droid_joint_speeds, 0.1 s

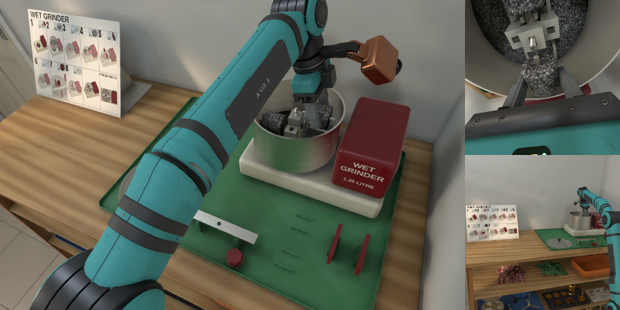R joints -10 22 61 -16 95 83, 872 81 188, 7 -27 -96, 97 26 0, 55. Base. Camera 383 -163 667, 43 50 -75, 67 -74 -10

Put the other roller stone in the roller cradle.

[0.01, -0.04, 0.25, 0.00, -0.21, 0.01, 0.59, 0.000, 0.000, 0.00]
